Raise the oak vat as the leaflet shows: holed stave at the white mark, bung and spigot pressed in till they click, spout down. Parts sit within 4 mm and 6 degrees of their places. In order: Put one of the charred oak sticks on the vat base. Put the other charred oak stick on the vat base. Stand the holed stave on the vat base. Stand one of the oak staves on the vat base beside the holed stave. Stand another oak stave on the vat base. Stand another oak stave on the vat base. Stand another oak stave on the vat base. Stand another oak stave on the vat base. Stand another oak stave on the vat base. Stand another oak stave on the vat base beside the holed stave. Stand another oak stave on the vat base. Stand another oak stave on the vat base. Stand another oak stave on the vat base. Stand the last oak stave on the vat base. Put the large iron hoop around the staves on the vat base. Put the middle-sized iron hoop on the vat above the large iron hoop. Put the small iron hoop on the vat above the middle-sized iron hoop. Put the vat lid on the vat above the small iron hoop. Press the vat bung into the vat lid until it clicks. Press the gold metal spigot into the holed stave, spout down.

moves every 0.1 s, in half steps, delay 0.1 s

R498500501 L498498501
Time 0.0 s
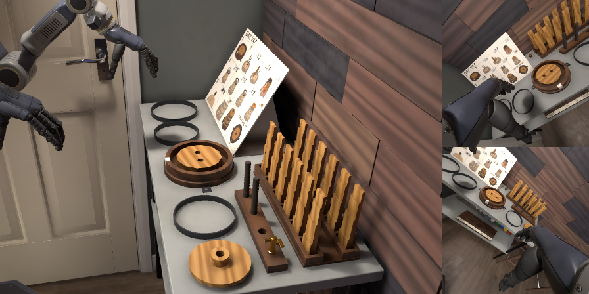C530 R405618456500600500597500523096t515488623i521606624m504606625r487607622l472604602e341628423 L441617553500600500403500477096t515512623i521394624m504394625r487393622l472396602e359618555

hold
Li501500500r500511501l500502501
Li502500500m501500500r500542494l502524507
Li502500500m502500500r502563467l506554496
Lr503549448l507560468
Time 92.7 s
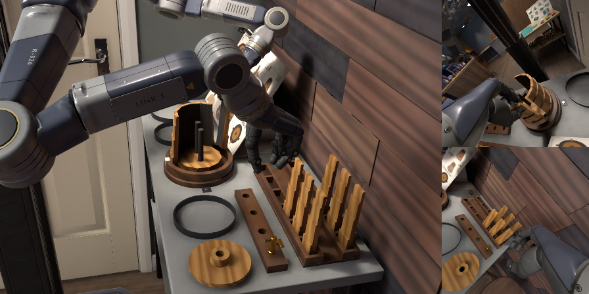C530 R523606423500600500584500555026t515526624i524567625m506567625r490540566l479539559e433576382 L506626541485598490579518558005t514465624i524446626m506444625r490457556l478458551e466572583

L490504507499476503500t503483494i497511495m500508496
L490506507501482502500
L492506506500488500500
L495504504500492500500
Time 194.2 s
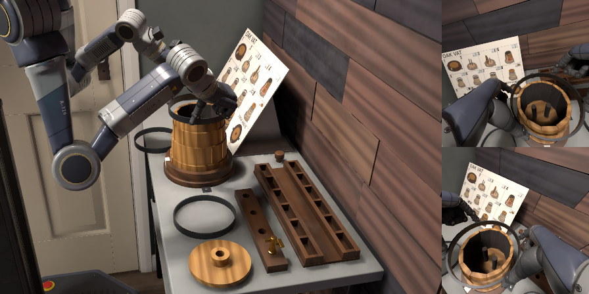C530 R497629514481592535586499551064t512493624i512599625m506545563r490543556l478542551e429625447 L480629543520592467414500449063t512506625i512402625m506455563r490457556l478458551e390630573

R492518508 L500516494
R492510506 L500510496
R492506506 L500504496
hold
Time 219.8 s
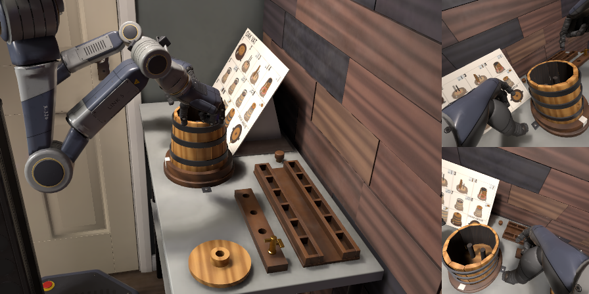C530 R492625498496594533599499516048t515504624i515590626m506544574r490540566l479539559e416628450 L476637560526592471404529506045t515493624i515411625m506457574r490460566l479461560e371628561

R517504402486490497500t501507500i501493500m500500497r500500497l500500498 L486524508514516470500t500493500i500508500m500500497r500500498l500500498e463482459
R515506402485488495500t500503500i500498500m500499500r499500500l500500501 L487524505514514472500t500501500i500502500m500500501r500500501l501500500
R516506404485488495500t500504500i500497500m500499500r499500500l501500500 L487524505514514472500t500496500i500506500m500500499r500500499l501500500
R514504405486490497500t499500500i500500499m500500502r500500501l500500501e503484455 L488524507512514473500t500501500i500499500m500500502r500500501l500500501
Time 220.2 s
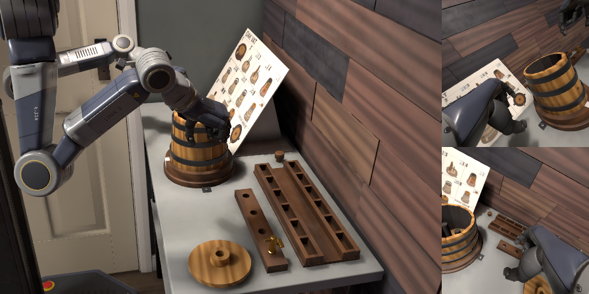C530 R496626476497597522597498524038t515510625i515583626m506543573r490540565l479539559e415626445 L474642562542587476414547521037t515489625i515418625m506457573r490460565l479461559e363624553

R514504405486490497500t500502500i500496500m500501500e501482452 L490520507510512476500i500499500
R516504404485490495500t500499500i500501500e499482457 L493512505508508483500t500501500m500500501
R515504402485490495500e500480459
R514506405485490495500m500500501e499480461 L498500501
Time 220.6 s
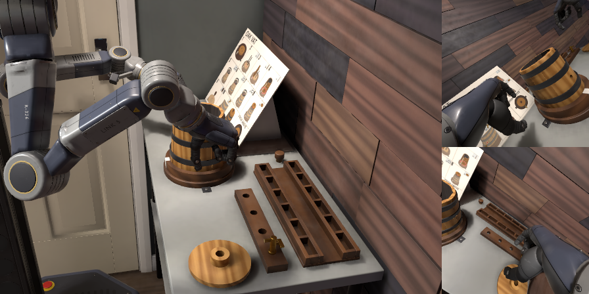C530 R500627454498599511595498532037t515511625i515582626m506544574r490540566l478539559e415623435 L473646563553582479424557530037t515489625i515417625m506457574r490460566l478461560e360623550

R513510408488490497500
R510526422488492497500
R508548442490494498500
R504570468495498498500
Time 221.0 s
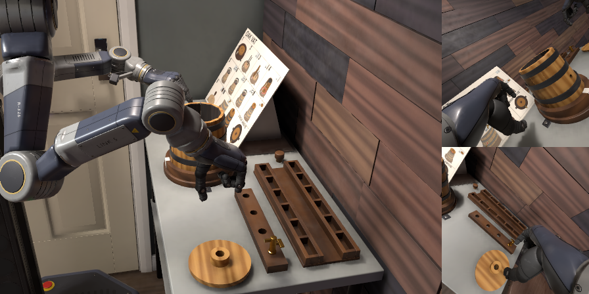C530 R504632435500600502592499539038t515510625i515583625m506544575r490540566l478539559e415619428 L473646563553582479424557531037t515489625i515417625m506457574r490460566l478461560e360622550

R500588489
R499590498
R498582501e491522550
R497564503
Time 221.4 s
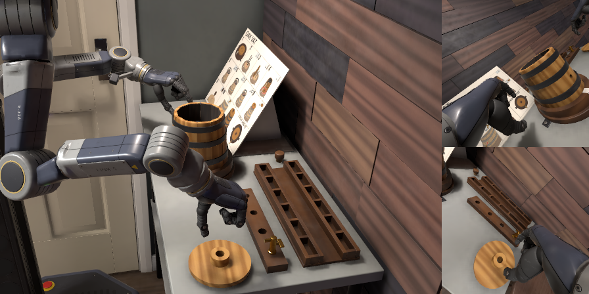C530 R504651431500600501592500539038t515510625i515583625m506544575r490540566l478539559e411623436 L473646563553582479424557530037t515489625i515417625m506457574r490460566l478461560e360622550

R497542503
R496522502
hold
hold
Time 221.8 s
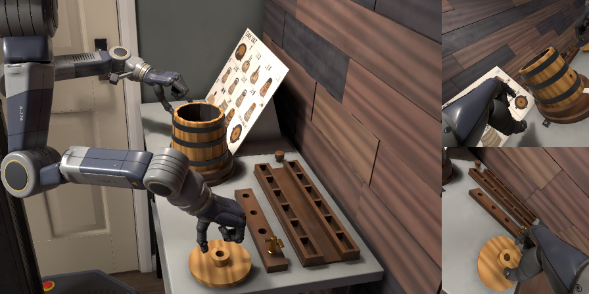C530 R504660432500600501592499539038t515510625i515583625m506544575r490540566l478539559e410626442 L473646563553582479424557530037t515489625i515417625m506457574r490460566l478461560e360622550

hold
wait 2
L496502502
hold
hold
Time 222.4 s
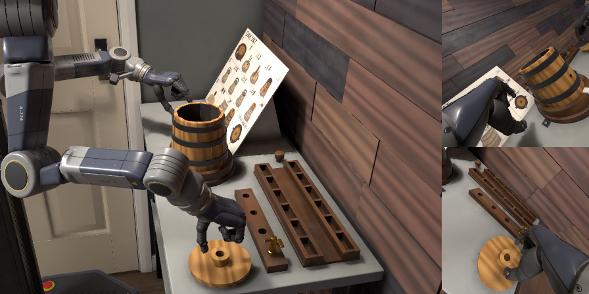C530 R504660432500600500592499539038t515510625i515583625m506544575r490540566l478539559e410626442 L473646563553582479424557530037t515489625i515417625m506457574r490460566l478461560e360622550

R499498503
R499498503
hold
R496506502
R496516500
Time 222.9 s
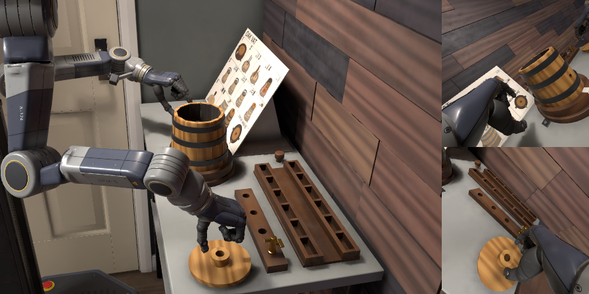C530 R504660432500600500592500539038t515510625i515583625m506544575r490540566l478539559e410626442 L473646563553582479424557530037t515489625i515417625m506457574r490460566l478461560e359622550

R494526500498498501500e501506517
R494532500t500504500i500496500e502508525
R496528502t500505500i500495500
R496520502i500495500
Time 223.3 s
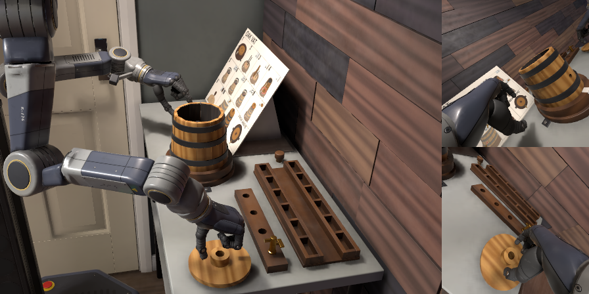C530 R504665432500600500592500540037t515511625i515583626m506544575r490540566l478539559e411627445 L473646563553582479424557530037t515489625i515417625m506457574r490460566l478461560e359622550

R496510502t500504500i500495500
Rt500503500i500495500
Rt500504500i500495500
Rt500504500i500495500
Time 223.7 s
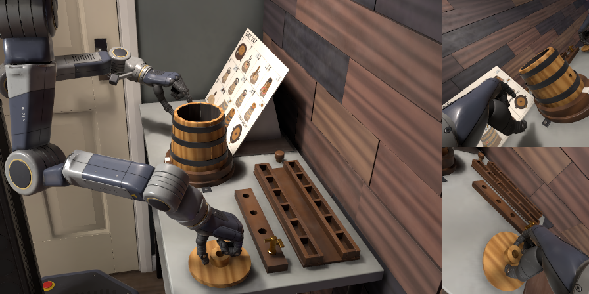C530 R504668432500600500592500540028t515516625i515576626m506544575r490540566l478539559e410627447 L473646563553582479424557530037t515489625i515417625m506457574r490460566l478461560e359622550

Rt500504500i500495500
Rt500505500i500494500
R498498501t500505500i500500499
R498496501t500505499i500495499m500500499
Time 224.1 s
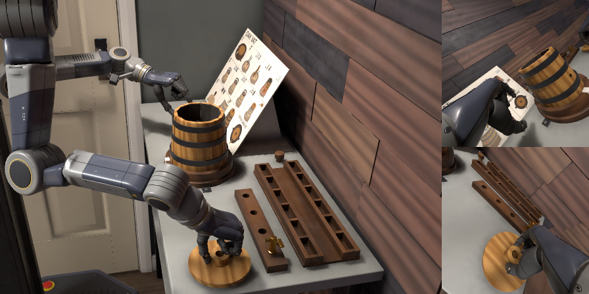C530 R504668432500600500592500540022t515520625i515571626m506544575r490540566l478539559e410627447 L473646563553582479424557530037t515489625i515417625m506457574r490460566l478461560e359622550

R498486501t501512497i502486497m500500497r500500498l501500498
R498472501t502519495i503478494r500500497
R498448505t502521494i503478493m500500497r500500497l501500497
R495430515t502522494i503478493m500500497r500500497
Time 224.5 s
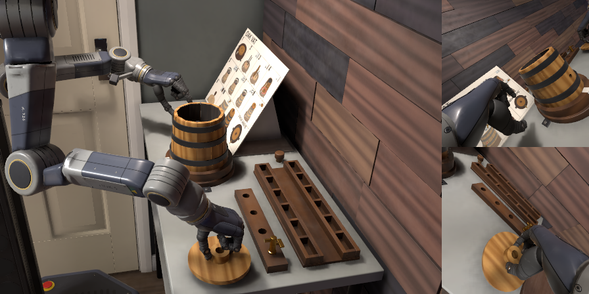C530 R504664432500600500592500540020t515522624i516570625m506544572r490540564l479539558e411627446 L473646563553582479424557530037t515489625i515417625m506457574r490460566l478461560e359622550

R492426538m500500497r500500497l501500497
R487428562m500500497r500500497
R485432578m500500497r500500497l500500498
R485436587m500500497r500501497l500500498
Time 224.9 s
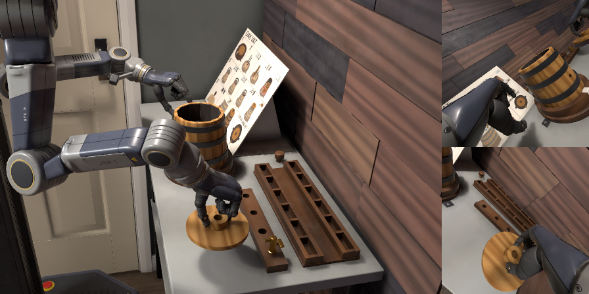C530 R502649442500600500592500540020t515522624i517569625m506544568r490540560l479539554e411627447 L473646563553582479424557530037t515489625i515417625m506457574r490460566l478461560e359622550

R485438587e505502502
R485438587m500500497r500501498l500501498e511498491
R484438585e522494484
R485438587e531492476
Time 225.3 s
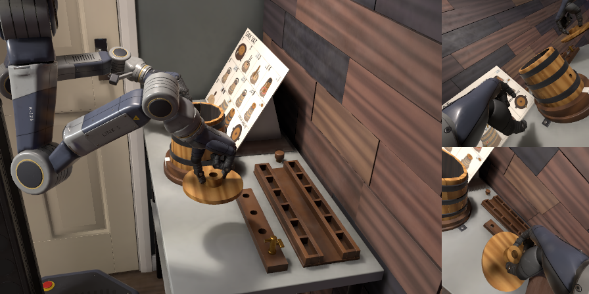C530 R499635461500600499592500540020t515522624i517569625m506544564r490541557l479540552e412627448 L473646563553582479424557530037t515489625i515417625m506457574r490460566l478461560e359622550

R485440587m500501499r499501499l500501499e546486470
R484442589e558482469
R483450594e566480476
R483462598e570480490
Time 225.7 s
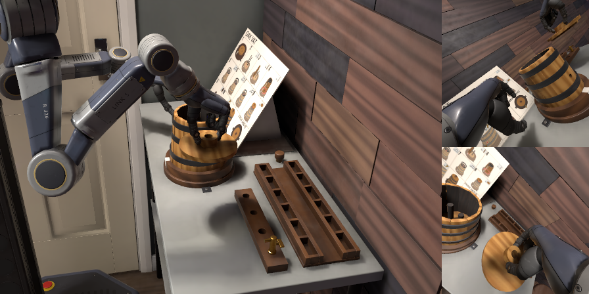C530 R496622481500600499592500540020t515522624i517569625m506545563r490542556l478541551e422625442 L473646563553582479424557530037t515489625i515417625m506457574r490460566l478461560e359622550

R480476602e568482506
R479488604e566484518
R482496605e564484529
R481500604e562484539
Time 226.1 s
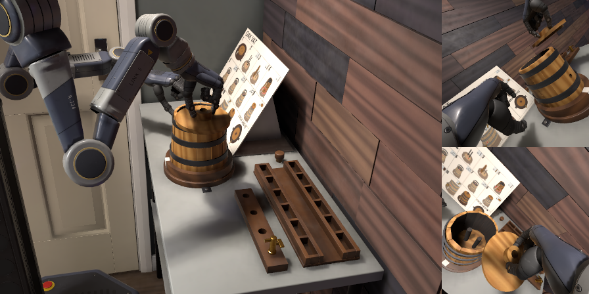C530 R492618503500600499592500540020t515522624i517569625m506545563r490542556l478541551e437620443 L473646563553582479424557530037t515489625i515417625m506457574r490460566l478461560e359622550

R481502599e555482544
R484502589t503522495i501479494r500501499l500501500e550482546
R488502568e535488537
R489504546e520494526
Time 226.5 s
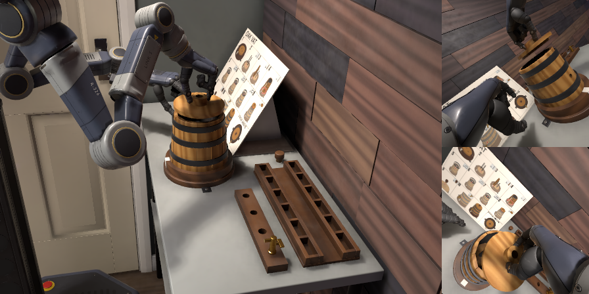C530 R489619524500600499592500540020t516522624i515570625m506545563r490542556l478542551e450616453 L473646564553582479424557530037t515489625i515417625m506457574r490460566l478461560e359622550

R492508523
R496512506 L497498499
R498508501
R497504499
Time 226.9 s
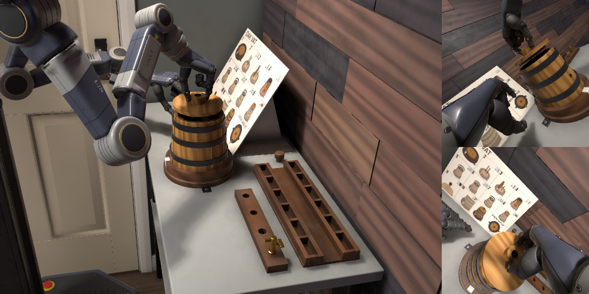C530 R488621529500600500592500540020t517522624i514570625m506545563r490543556l478542551e452616456 L473646564553582479424557530037t515489625i515417625m506457574r490460566l478461560e359622550

hold
hold
Rt500521494i504478493
hold
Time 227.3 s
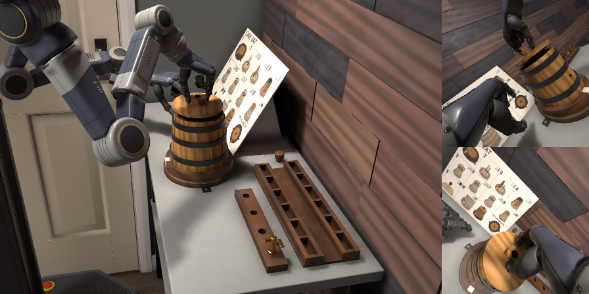C530 R488622529500600500592500540020t517522624i514570625m506545563r490543556l478542551e451616456 L473646564553582479424557530037t515489625i515417625m506457574r490460566l478461560e359622550

hold
hold
R497500499
hold
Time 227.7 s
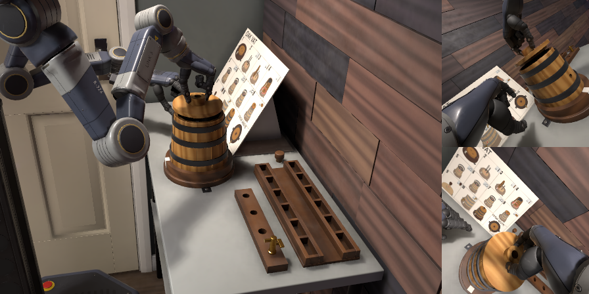C530 R488622529500600500592500540020t515522624i515569625m506545563r490543556l478542551e451616456 L473646564553582479424557530037t515489625i515417625m506457574r490460566l478461560e359622550

hold
hold
R500502500497500499500
R502508499497500497500
R502512499
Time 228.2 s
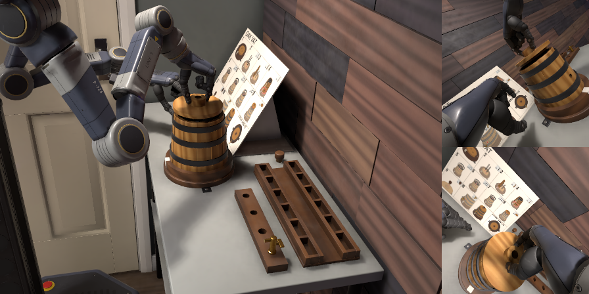C530 R488623529501600499592500540020t515522624i515569625m506545563r490543556l478542551e451617456 L473646564553582479424557530037t515489625i515417625m506457574r490460566l478461560e359622550

R500512500
R497512499
R497510499
hold
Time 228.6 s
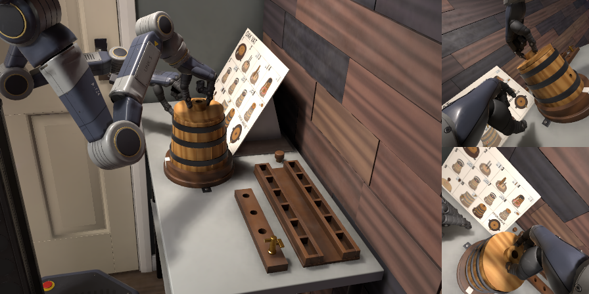C530 R488626529501600498592500540020t515522624i515569625m506545563r490543556l478542551e449618455 L473646564553582479424557530037t515489625i515417625m506457574r490460566l478461560e359622550

hold
R498492501
R498482501
R498480501
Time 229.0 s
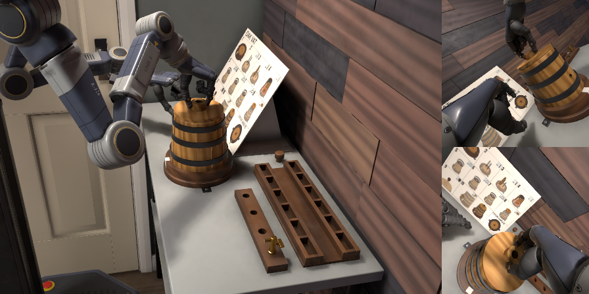C530 R488625529501600498592500540020t515522624i515569625m506545563r490543556l478542551e449618455 L473646564553582479424557530037t515489625i515417625m506457574r490460566l478461560e359622550

R498482501
R497486499
R497492499
hold
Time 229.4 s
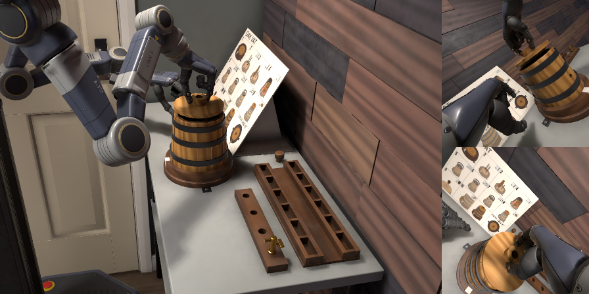C530 R488622529501600498592500540020t515522624i515569625m506545563r490543556l478542551e452616456 L473646564553582479424557530037t515489625i515417625m506457574r490460566l478461560e359622550

hold
R498502501
R498508501
R497512499497500499500
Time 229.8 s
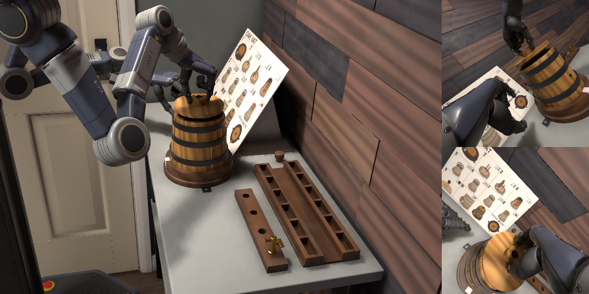C530 R488623529501600498592500540020t515522624i515569625m506545563r490543556l478542551e452616456 L473646564553582479424557530037t515489625i515417625m506457574r490460566l478461560e359622550

R497512499
R497510499
R497510499
hold
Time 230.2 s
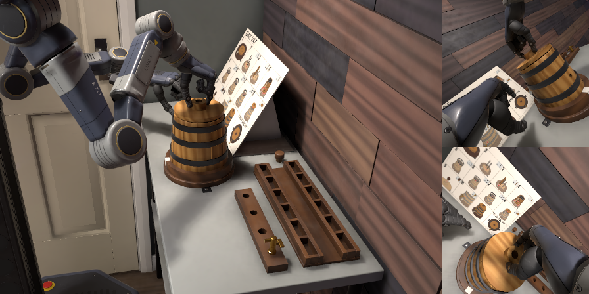C530 R488625529501600497592500540020t515522624i515569625m506545563r490543556l478542551e450618456 L473646564553582479424557530037t515489625i515417625m506457574r490460566l478461560e359622550

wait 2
R498500501t501517496i502484496
Rt500506499i500494499
Rt500499500i500501500
Rt500498500i500502500
Rt500497500i500503500
Rt500496500i500504500
Ri500504500m500499505r500499504l501498504
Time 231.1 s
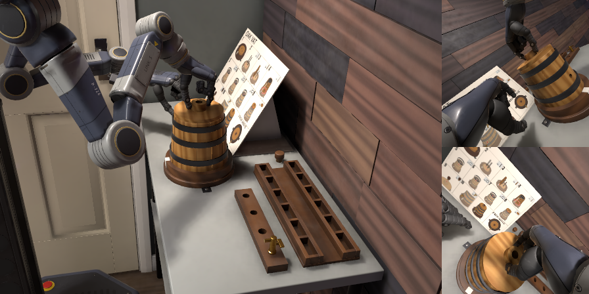C530 R488626529502600497592500540025t515519624i515572625m506545563r490543556l478542551e449618456 L473646564553582479424557530037t515489625i515417625m506457574r490460566l478461560e359622550

Rt500499500i500503500m500498507l500499503
R497498499t500498500i500504500m500498507r500498506l501498505
R497488499t500496500i500505500m500500506r500499503l500500503
R499474498l500500503e522486501
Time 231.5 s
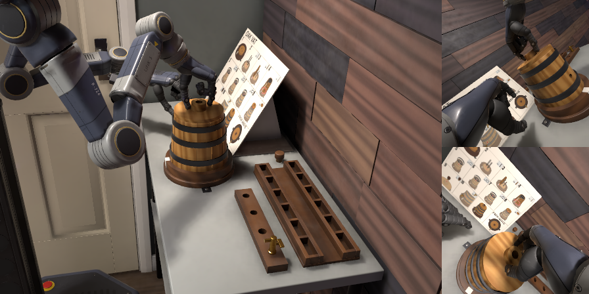C530 R488626529502600497592500540029t515516624i515577625m506543570r490541560l478540555e449618456 L473646564553582479424557530037t515489625i515417625m506457574r490460566l478461560e359622550

R504458500m500501503r500500502l500500502e537476506
R512450503t500505500i500495500r500500504l501499503e542470513
R534462507503498501500i500496500e537472510
R557482511t501512499i501490499m500500498r500500501l501500500e533474506
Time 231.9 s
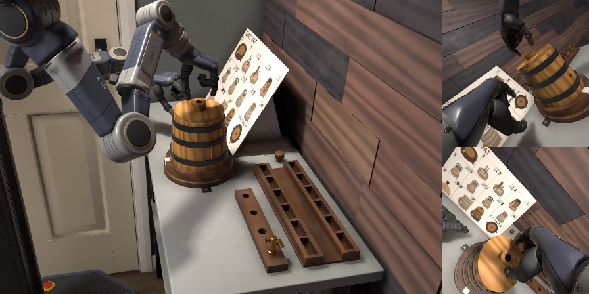C530 R490618529502600497592500540033t515514624i515579625m506544574r490540564l478539558e456613458 L473646564553582479424557530037t515489625i515417625m506457574r490460566l478461560e359622550

R578494515500498500500t500502500i500498500m499500500r500500501l501500500
R592500517502496499500t501508499i501490499m500500499r500500499l500500499
R597504520503496501500t500497500i500503500m500500501r500500501l500500501
R599504519502496499500
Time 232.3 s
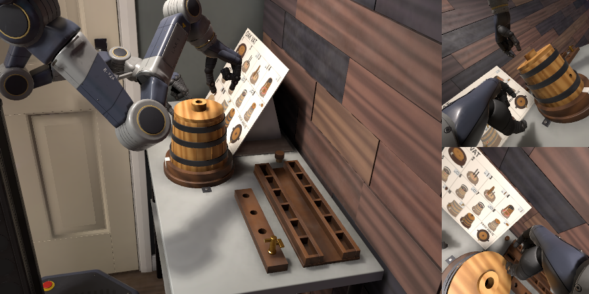C530 R507616532501600498591500542021t515522624i516572625m506544573r490540565l479539559e463607459 L473646564553582479424557530037t515489625i515417625m506457574r490460566l478461560e359623550

R597502520502496499500
R597504520504496498500e534458518
R597508520504496498500
R592516517
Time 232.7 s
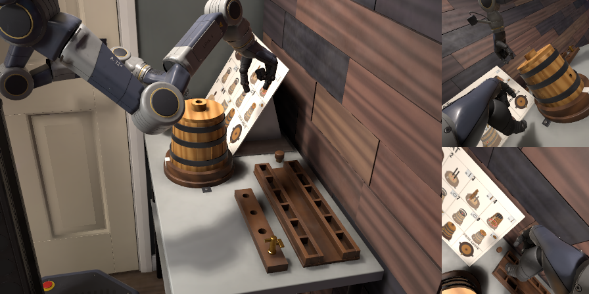C530 R529617537499600499589501545025t515519624i516575625m506544574r490540566l479539560e471599464 L473646564553582479424557530037t515489625i515417625m506457574r490460566l478461560e359622550

R571536513503498497500
R547558508504498494500
R523582503504498494500
R506598500503500492500
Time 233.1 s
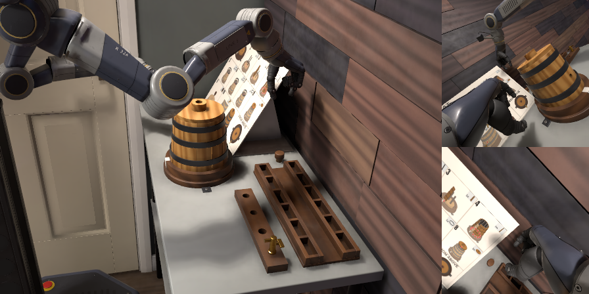C530 R545625541500600501588499547026t515519624i516576625m506544574r490540566l479539560e473595469 L473646564553582479424557530037t515489625i515417625m506457574r490460566l478461560e359622550

R497604499503500492500
R496604500503500492500e472534496
R496594500
R497580497502500495500
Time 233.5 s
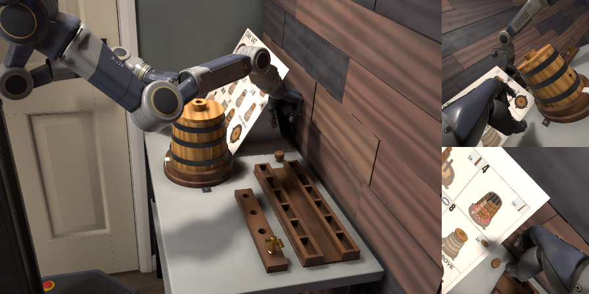C530 R547647541505600503588494547026t515519624i516576625m506544574r490540566l479539560e468603469 L473646564553582479424557530037t515489625i515417625m506457574r490460566l478461560e359622550

R496556500
R496532500501500497500
R497512499
hold
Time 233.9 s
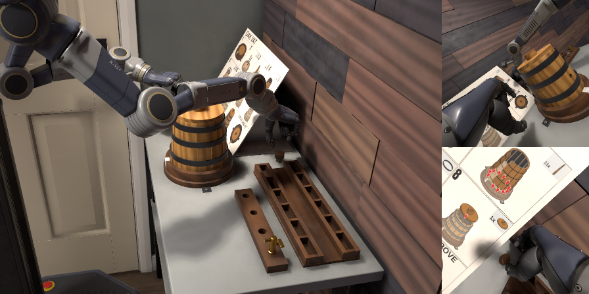C530 R546660541507600504588492547026t515519624i516576625m506544574r490540566l479539560e465606470 L473646564553582479424557530037t515489625i515417625m506457574r490460566l478461560e359622550

R497498499
hold
R497500499
R497506499
R497516499
R497526499
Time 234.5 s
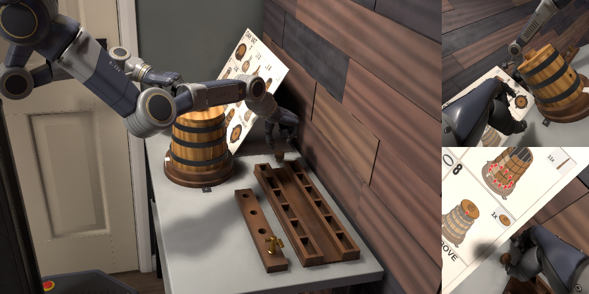C530 R546661541507600504588491547026t515519624i516576625m506544574r490540566l479539560e464606470 L473646564553582479424557530037t515489625i515417625m506457574r490460566l478461560e359622550

R496532500t500504500i500497500
R497528499t500505500i500496500
R499518498
R497508499t500503500i500497500
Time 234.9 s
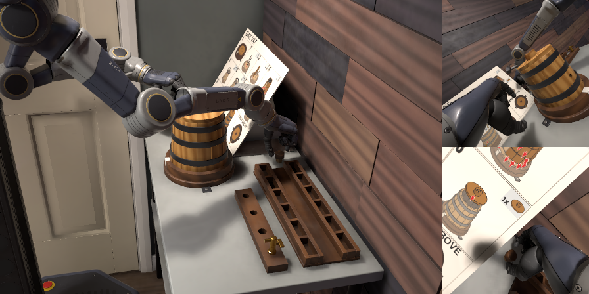C530 R546668541507600504588492547022t515522624i516573625m506544574r490540566l479539560e464607472 L473646564553582479424557530037t515489625i515417625m506457574r490460566l478461560e359622550

Rt499503500i499497500
Ri499497500
Rt500503500i500497500
Rt500503500i500496500
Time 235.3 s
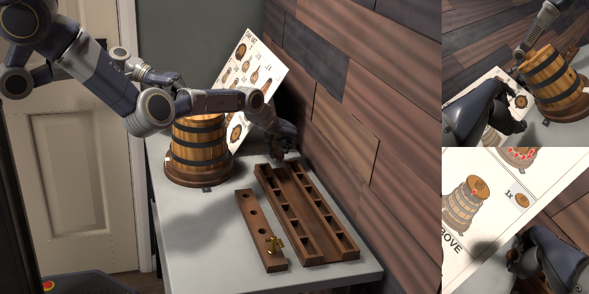C530 R546669541507600504588491547016t515526624i515570625m506544574r490540566l479539560e463607472 L473646564553582479424557530037t515489625i515417625m506457574r490460566l478461560e359622550

Rt500503500
Rt500503500i500496500
R497496499t501507498i501493498l500500499
R497486499t503525491i504476491m500500498r500500497l500500498
R497472499t505540481i507462481m500500497l501500497
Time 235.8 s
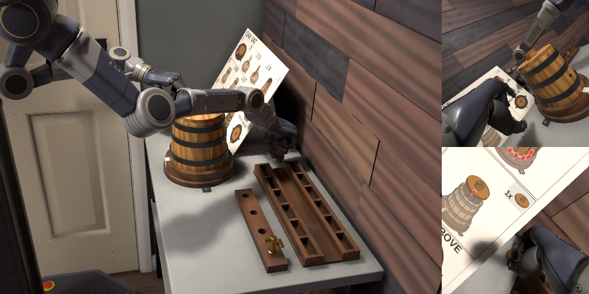C530 R546669541507600504588491547012t515528624i515567625m506544574r490540566l479539560e463607472 L473646564553582479424557530037t515489625i515417625m506457574r490460566l478461560e359622550

R498450501t506543477i508459477m500500497r500500497
R500430500t506543477i508458476m500500497r500500497l501501497
R499416498m500500497r500500497e516484482
R497412499m500500497r500500497l500500498
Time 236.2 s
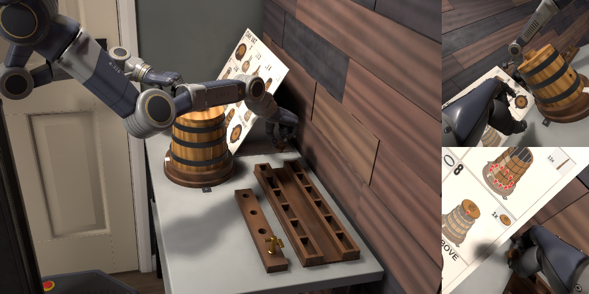C530 R546659541508600504588491547009t515531623i515565625m506544570r490540562l479540556e464607470 L473646564553582479424557530037t515489625i515417625m506457574r490460566l478461560e359622550

R497412499m500500497r500500497l500500498
R497412499
R498410501m500500497r500501497l500501498
R496412500
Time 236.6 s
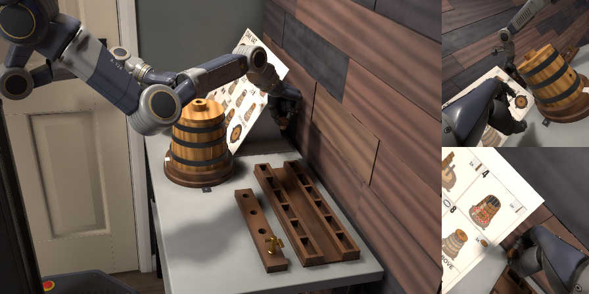C530 R546639540508600505588491547008t515531623i515566625m506544567r490540559l479540553e468603467 L473646564553582479424557530037t515489625i515417625m506457574r490460566l478461560e359622550

R490412498
R481414495t506541478m500501498r500501499l500501499e518472492
R457424490e510486483
R431440486500500500500e497504477
